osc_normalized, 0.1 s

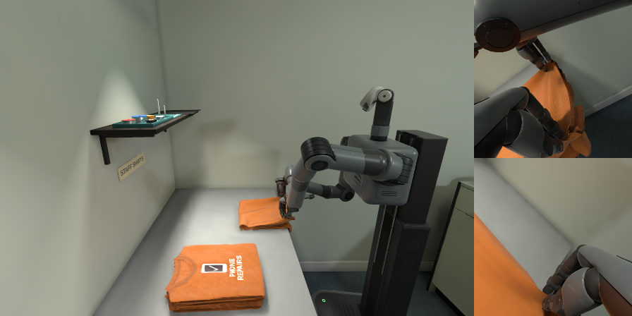R 427 -286 79, 1 1 -100, 29 -96 0, 0, tips 16 36 125, 24 52 125, 6 52 127, -13 48 121. L 403 -67 78, 0 0 -100, -29 96 0, 0, tips 16 -36 124, 24 -50 125, 6 -50 126, -13 -48 121. Base. Camera 534 997 722, 12 -95 -29, -99 -12 -2

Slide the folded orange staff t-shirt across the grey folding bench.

[-0.018, -0.006, -0.027, 0.000, 0.000, 0.000, 1.00, 0.000, 0.000, 0.000, 0.000, 0.000, 0.000, 0.000, 0.000, 0.000, 0.000, 0.000, 0.000, -0.029, -0.002, -0.025, 0.000, 0.000, 0.000, 1.00, 0.000, 0.000, 0.000, 0.000, 0.000, 0.000, 0.000, 0.000, 0.000, 0.000, 0.000, 0.000, 0.000, 0.000, 0.000]
